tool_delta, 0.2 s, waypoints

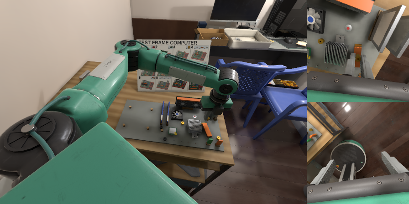R 429 294 65, 0 100 0, 77 0 -64, 110. L 252 500 365, 0 100 1, 100 0 -1, 13. Base. Head 40 47. Camera 578, 0 73 68, 100 0 0

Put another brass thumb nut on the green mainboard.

R500499500500500500500 L520438492501499483487 B500500500
